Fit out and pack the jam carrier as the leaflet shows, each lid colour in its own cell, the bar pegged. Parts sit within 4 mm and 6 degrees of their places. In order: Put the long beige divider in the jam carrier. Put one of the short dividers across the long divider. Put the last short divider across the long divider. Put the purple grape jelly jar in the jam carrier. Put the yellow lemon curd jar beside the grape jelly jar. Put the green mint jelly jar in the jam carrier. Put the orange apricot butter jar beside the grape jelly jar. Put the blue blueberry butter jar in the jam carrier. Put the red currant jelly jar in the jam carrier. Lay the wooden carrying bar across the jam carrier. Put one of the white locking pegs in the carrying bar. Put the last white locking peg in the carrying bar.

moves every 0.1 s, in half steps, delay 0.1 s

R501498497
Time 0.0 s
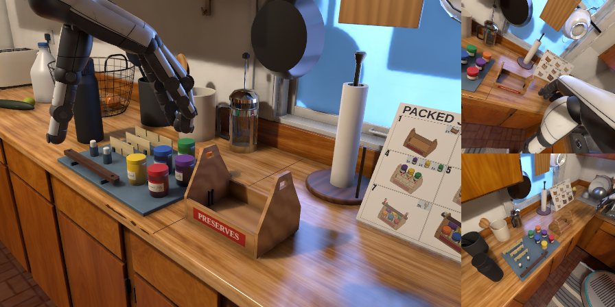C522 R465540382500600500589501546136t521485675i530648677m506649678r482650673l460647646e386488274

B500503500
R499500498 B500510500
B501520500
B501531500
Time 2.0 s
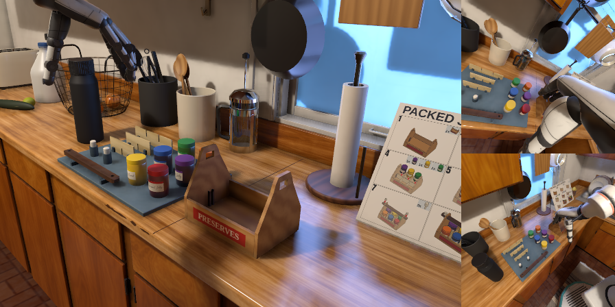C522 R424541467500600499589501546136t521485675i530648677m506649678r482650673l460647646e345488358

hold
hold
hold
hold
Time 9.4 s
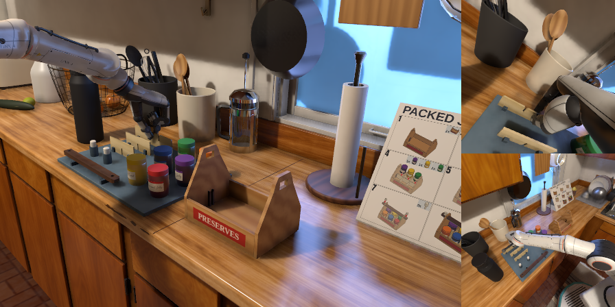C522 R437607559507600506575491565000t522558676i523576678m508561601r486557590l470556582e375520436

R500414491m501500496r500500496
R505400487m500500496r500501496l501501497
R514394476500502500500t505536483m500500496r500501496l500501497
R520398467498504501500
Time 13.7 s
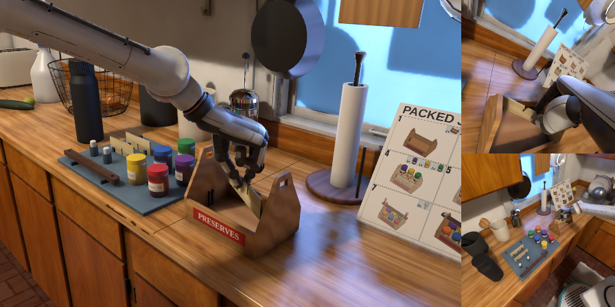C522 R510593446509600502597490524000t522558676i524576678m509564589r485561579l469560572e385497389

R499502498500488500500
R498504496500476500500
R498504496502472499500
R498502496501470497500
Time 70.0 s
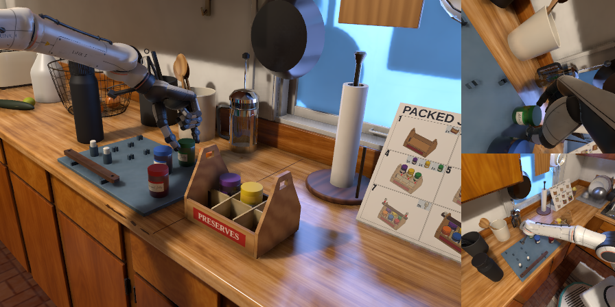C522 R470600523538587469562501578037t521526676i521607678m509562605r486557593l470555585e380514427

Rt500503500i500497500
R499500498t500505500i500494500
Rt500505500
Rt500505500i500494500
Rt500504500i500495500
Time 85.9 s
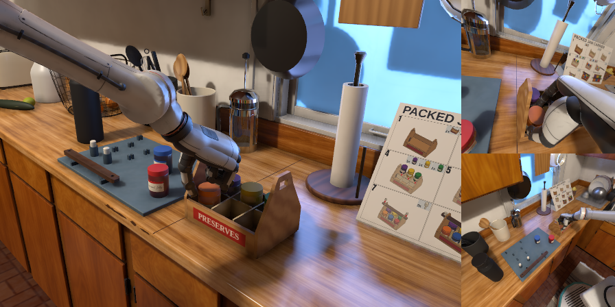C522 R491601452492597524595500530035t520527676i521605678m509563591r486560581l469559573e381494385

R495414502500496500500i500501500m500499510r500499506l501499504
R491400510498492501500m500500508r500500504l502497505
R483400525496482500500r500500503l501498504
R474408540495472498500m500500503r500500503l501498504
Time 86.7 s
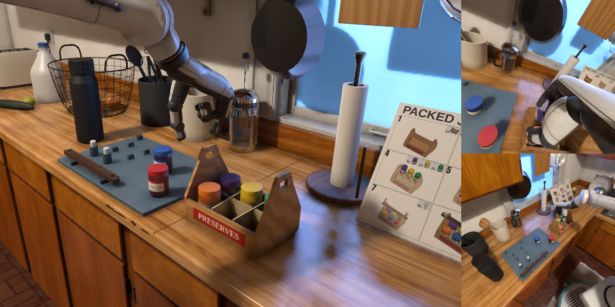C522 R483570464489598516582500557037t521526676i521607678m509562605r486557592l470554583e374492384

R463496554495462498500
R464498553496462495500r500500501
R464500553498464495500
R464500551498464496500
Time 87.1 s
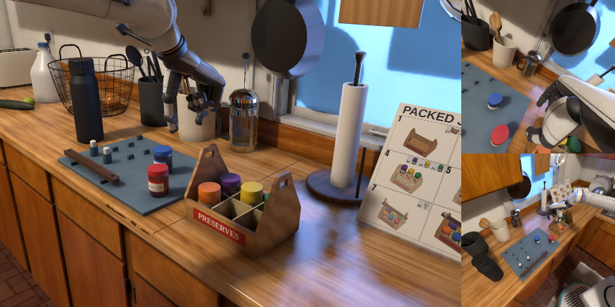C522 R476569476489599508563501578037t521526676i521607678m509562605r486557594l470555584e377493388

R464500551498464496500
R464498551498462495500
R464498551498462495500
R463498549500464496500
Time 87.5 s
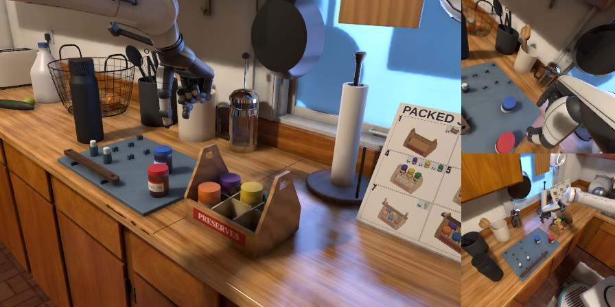C522 R468569487492600502539501592037t521526676i521607678m509562605r486557594l470555584e381496393

R463500549500464496500
R461504550499464494500
R463518549499464494500
R466536548502466495500
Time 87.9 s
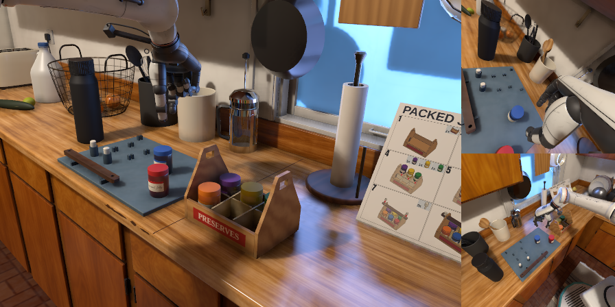C522 R461570499497600499512501599037t521526676i521607678m509562605r486557594l470555584e384499399

R471562539503470497500
R479578527501478497500
R489572514501488497500
R495552502
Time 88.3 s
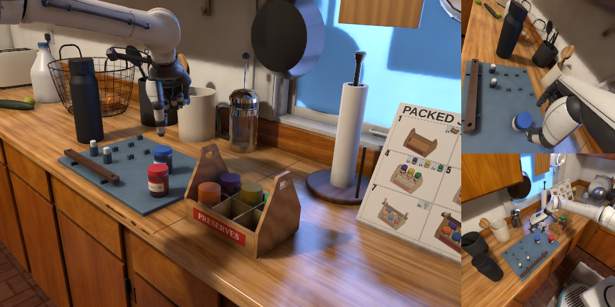C522 R455584507500600498492502600037t521526676i521607678m509562605r486557594l470555584e387503405

R498524496
hold
hold
hold
hold
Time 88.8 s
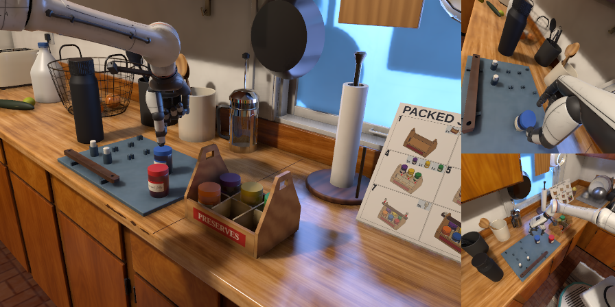C522 R455589507501600499491501600037t521526676i521607678m509562605r486557594l470555584e388504406

R500498496
hold
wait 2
R499522498501502502500
R499546498501504502500
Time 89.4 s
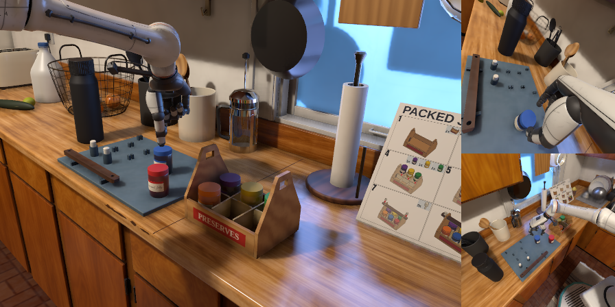C522 R455589507501600499491501600037t521526676i521607678m509562605r486557594l470555584e388504406

R499554498
R499538498
R498520496
hold
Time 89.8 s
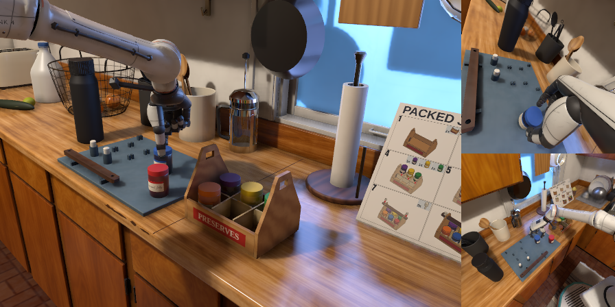C522 R455599507500600499493501600037t521526676i521607678m509562605r486557594l470555584e389505408

hold
hold
R499500498t500503500i500497500
Rt500505500i500495500
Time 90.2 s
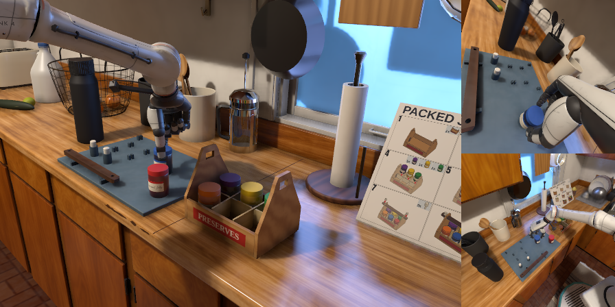C522 R455600507500600500493500600037t521526676i521607678m509562605r486557594l470555584e389505408

Ri500495500
Rt500504500i500495500
Rt500504500i500495500
Rt500499500i500499500
Rt501513498i502486497m500500498r500500498l500501498
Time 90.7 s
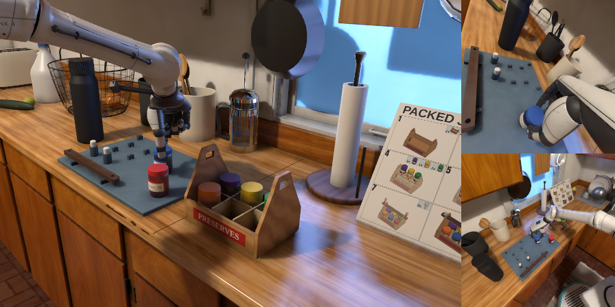C522 R455600507500600500493500600030t521531677i521601678m509562605r486557594l470555584e390506408

R498494496t502528493i503472492m500500495r500500496l501500496
R498472496t503539488i505462487r500500496l501501496
R500442496m500500495r500500496l501501496
R505412491t503539488i506462487m500500496r500500496l501501496
R509396485500502500500t503537489i506463488m500500496r500500496
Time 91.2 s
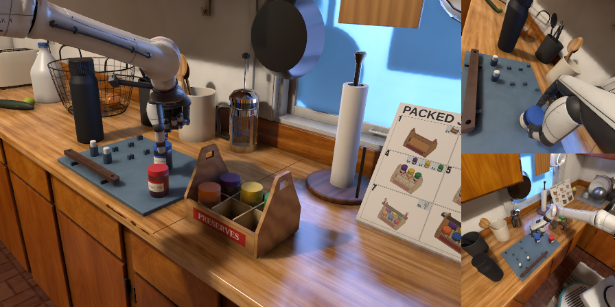C522 R455595507500600500493500600026t521533676i521599678m509562600r486557589l470556580e388504407

R515390476t503535490i506465489m500500496r500501496l500501497
R523394463t502532491i505468490m500500496r499501496l500501497
R535408450499502503500t502529492i504470491m500500496r499501496l500501497
R544418437499504503500t502527493i503472492m500500496r499501496l500501497
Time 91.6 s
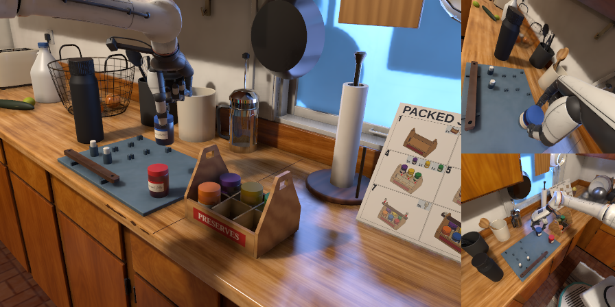C522 R459573502500600500494500600026t521533676i522599678m509562594r486558584l470558576e387502403

R551436427500504500500t502526493i504473493m500501497
R557452420500504500500t502526494i504474494m500502498r500502498l500501498
R562468413t502525494m500502498
R565480410498504501500t502524494i504475493r500502499
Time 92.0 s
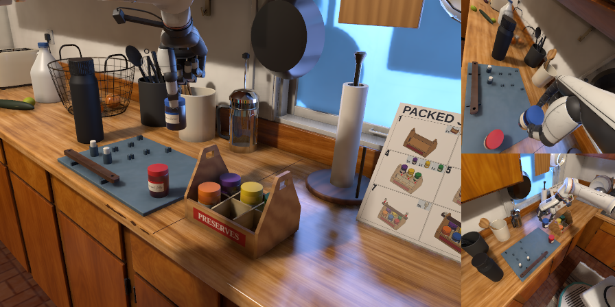C522 R470559488500600501497499600027t521533676i521600678m509563590r486559580l469559573e389501397

R564490408498504501500t502523495i504477494
R562496409498504501500t501521495i503479494
R565502410498504501500i503479495
R565506410498504501500
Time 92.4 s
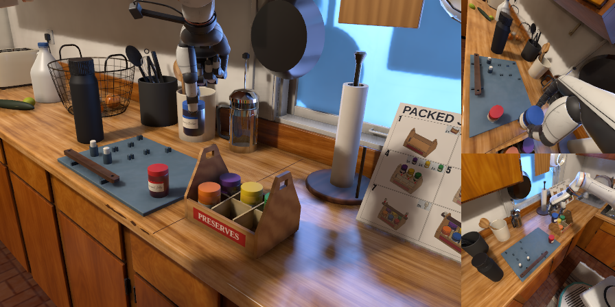C522 R483556468500600501500499600028t521532676i521599678m509564589r486560580l469559572e395502392

R563520411498504501500t502523495i504478495
R559536417498504501500t502524495i504477494
R549558428i503477494
R540576443499502498500
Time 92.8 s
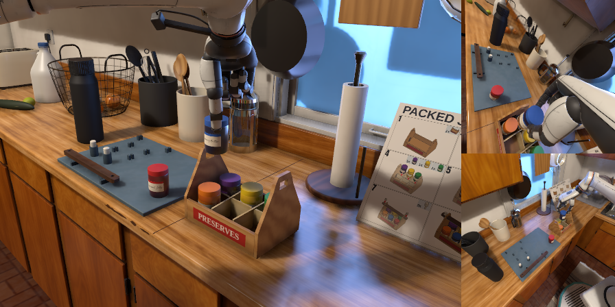C522 R497561450499600501503499600028t521533676i522599678m509564589r486561580l469559572e403507387

R527588462499502498500i502476494
R515588476
R506572489
R500548496t502522495i503478495
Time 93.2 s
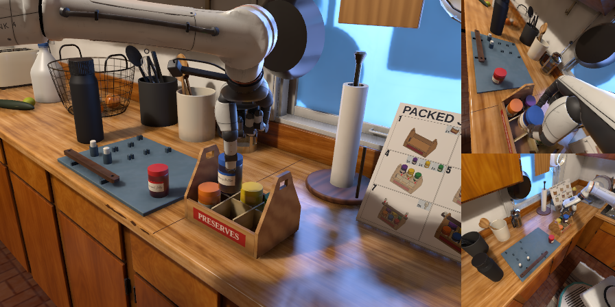C522 R504579440499600500504500600028t521533677i521599678m509564589r486561580l469559572e407510384

R497522499
Rt502520495i503479495
Ri503480495
R497496499t502519496i503481495
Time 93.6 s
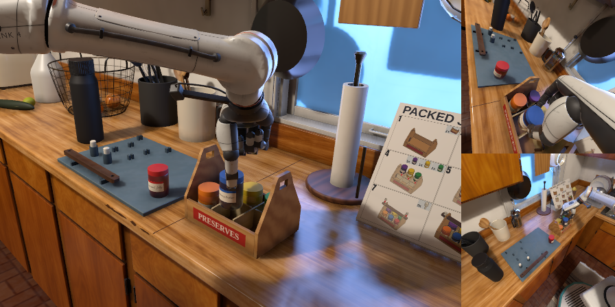C522 R504586440500600500504500600028t521532676i521599678m509564589r486561580l469559572e408510384

R497498499500502500500i503480495
R499504503500506500500t502521495i503479494
R499512503500508500500t502524494i503477494
R499530503500506500500t502525494i503476494
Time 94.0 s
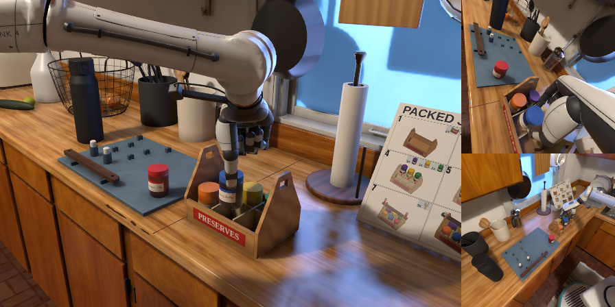C522 R504587440500600500506500600028t521532676i522599678m509564589r486561580l469559572e407510384

R498542501t502527493i503474493
R497548499
R499544498
R497532499
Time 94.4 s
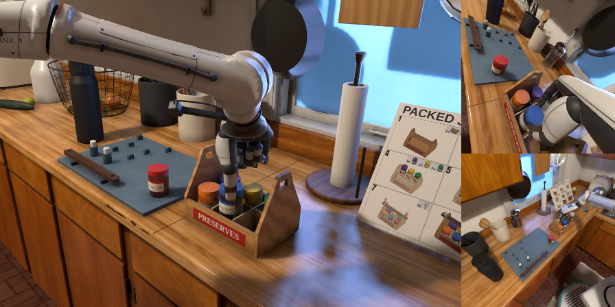C522 R504596441499600500509500600028t521533676i522599678m509564589r486561580l469559572e408510385

R497520499
R497506499t502525494i503475493
hold
hold
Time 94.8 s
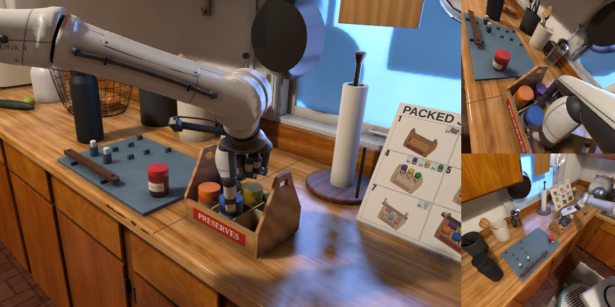C522 R504601441499600500509500600028t521533676i521599678m509564589r486561580l469559572e409511385

hold
hold
R497498499t502524494i504476494
R498498501
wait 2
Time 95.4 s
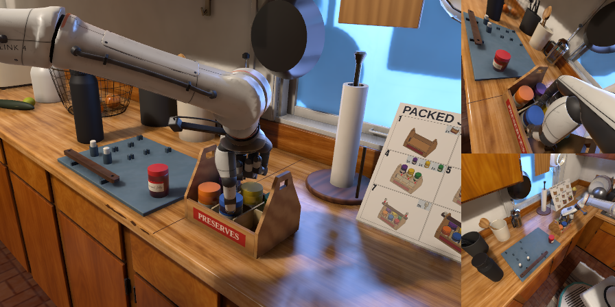C522 R504601441500600500509500600028t521533676i521599678m509564589r486561580l469559572e409511385

R497498499
hold
Rt501513498i502487498
Rt501500500i500499500
R497496499t500499500i500501500
Rt500499500i500501500
R497498499t500499500i500502500
Rt500498500i500502500
R497484499t500494500i500506500m500498506r500500504l501498505
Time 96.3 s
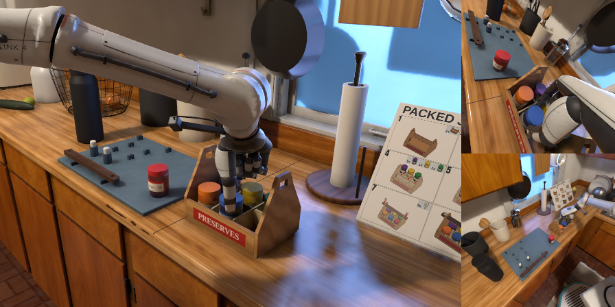C522 R504601441500600500509500600032t521530677i521602678m509564589r486561580l469559572e409511385

R497458499t500495500i500505500m500499508r500498505l500498504
R496430502t500497500m500499508r500497510l501497508
R489408505499500498500m500500509l500499505
R473400514499498494500t500501500m500500508r500500505
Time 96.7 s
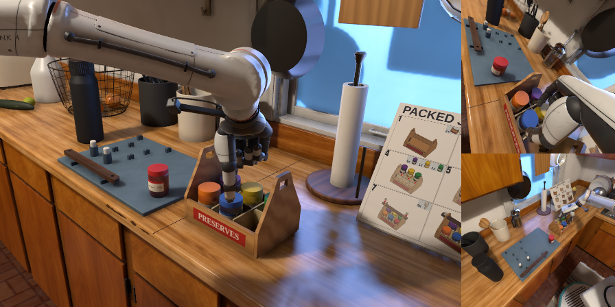C522 R504590441500600500509500600038t521525677i521607678m509562597r486558588l469556579e407509385

R455406527499496487500m499500506r500500503l500500502
R437422541499496483500r500500503l501500502
R422446550499494478500m500500502l501500502
R410468558498492475500l501500502
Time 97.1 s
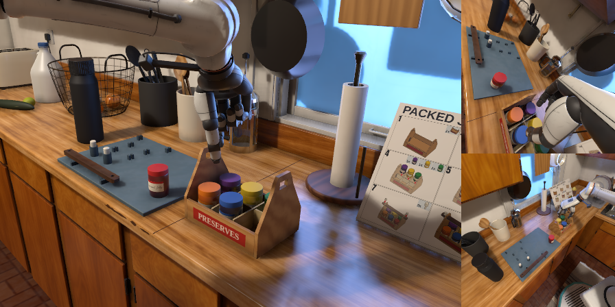C522 R494572448511599500506500600038t521526677i521608678m508562604r486558592l469556582e394500385

R404484560499492472500r500500501l500500502
R405494562500492471500
R406502559501492473500
R408514558501492473500
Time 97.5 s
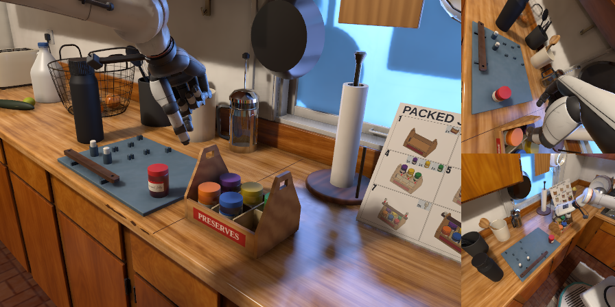C522 R475569462532595499501500600038t521526677i521608678m509562606r486558594l469556584e372491382

R411530555502492475500l501499501
R425552544502492479500
R448574532502494486500
R471578517501496493500
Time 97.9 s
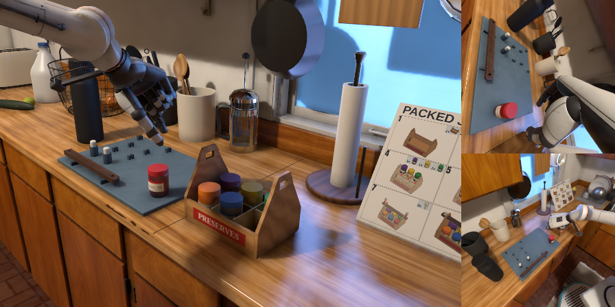C522 R459578473548588501496501600038t521526677i521608678m509562606r486558594l470555585e358488378

R489560505501498497500
R497538499
hold
R501502497
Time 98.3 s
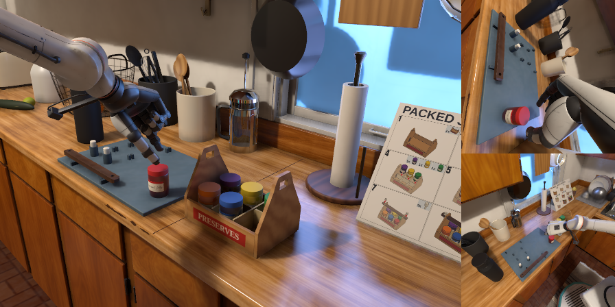C522 R456589475550587502495501600038t521526677i521608678m509562606r486557594l470555585e359488379

hold
hold
hold
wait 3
R501522497500502500500
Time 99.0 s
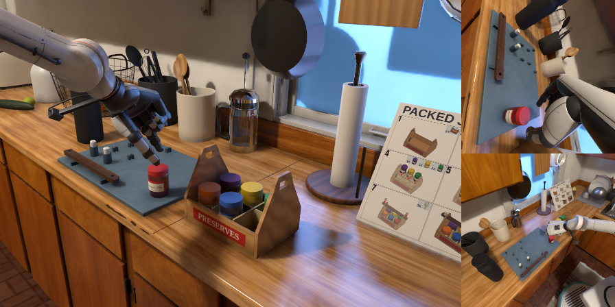C522 R456589475550587502494501600038t521526677i521608678m509562606r486557594l470555585e359488379

R503546497500504500500
R501552497
R499540498
R499522498501500497500
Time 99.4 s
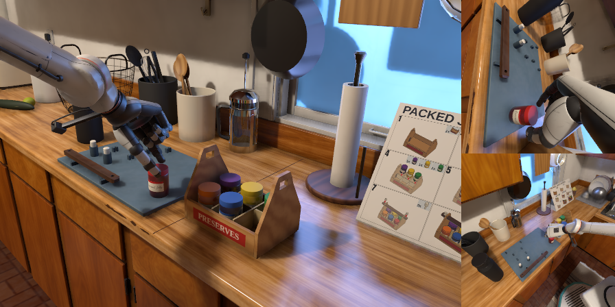C522 R457598475550587501496501600038t521526677i521608678m509562606r486557594l470555585e362489382

hold
hold
hold
R499500498t501503500i500496500
Rt501506500i500494500
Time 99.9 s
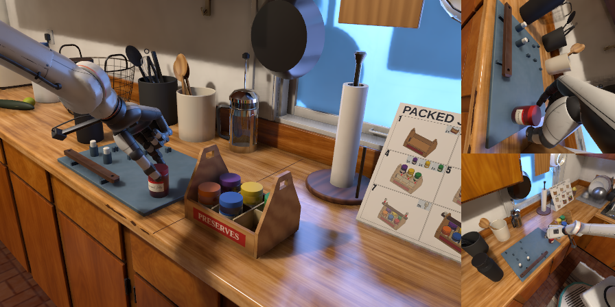C522 R457600475551586501496501600038t521526677i521608678m509562606r486557594l470555585e363489383

R499500498t500505500i500494500
Rt500505500i500493500
Rt500503499i500496499l500500499
Rt501515497i501484496m500500497r500500497l500501497
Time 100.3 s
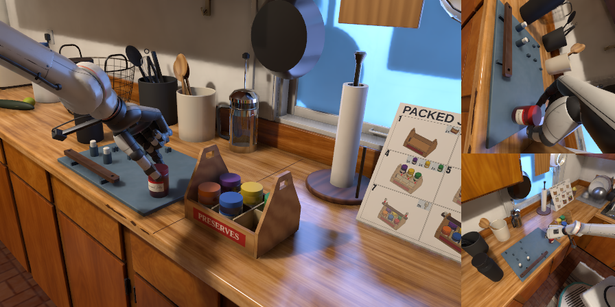C522 R457600475551586501496501600030t521531677i522601679m509562606r486557594l470555585e363489383

Rt503529492i504472491m500499495r500500496l501500496
R499494498t503538489i505464488r500500496l501501496
R499472498i505464488m500500495r500500496l501501496
R500446496t503539488i505463487m500500495r500500496l501501496
